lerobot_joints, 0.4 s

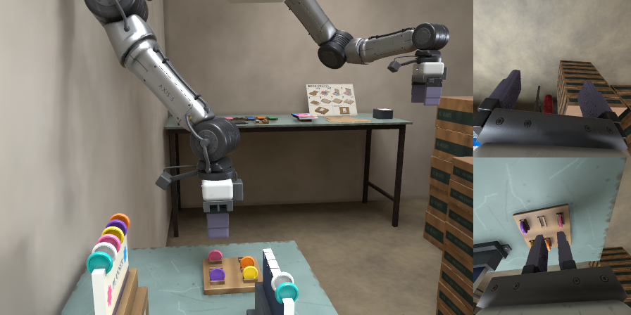R joints -57 13 14 97 28 -45 -28, -51 -404 92, 0 0 -100, -18 98 0, 19. L joints 36 18 -55 90 39 -98 52, 485 84 302, 0 0 -100, 0 100 0, 94. Torso joints 731. Base. Camera 50 -1130 387, -8 97 -21, 100 9 -1
{"right_j1.pos": -56.9, "right_j2.pos": 13.1, "right_j3.pos": 14.4, "right_j4.pos": 97.2, "right_j5.pos": 27.7, "right_j6.pos": -44.6, "right_j7.pos": -28.0, "right_grip.pos": 21, "left_j1.pos": 35.9, "left_j2.pos": 18.2, "left_j3.pos": -54.8, "left_j4.pos": 90.3, "left_j5.pos": 39.1, "left_j6.pos": -97.9, "left_j7.pos": 51.8, "left_grip.pos": 100, "t1.pos": 730.7, "forward.pos": 0.0, "left.pos": 0.0, "turn_left.pos": 0.0}

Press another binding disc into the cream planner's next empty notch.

{"right_j1.pos": -56.1, "right_j2.pos": 10.9, "right_j3.pos": 13.1, "right_j4.pos": 95.3, "right_j5.pos": 25.3, "right_j6.pos": -42.8, "right_j7.pos": -28.1, "right_grip.pos": 21, "left_j1.pos": 35.9, "left_j2.pos": 18.2, "left_j3.pos": -54.8, "left_j4.pos": 90.3, "left_j5.pos": 39.1, "left_j6.pos": -97.8, "left_j7.pos": 51.8, "left_grip.pos": 100, "t1.pos": 730.9, "forward.pos": 0.0, "left.pos": 0.0, "turn_left.pos": 0.0}
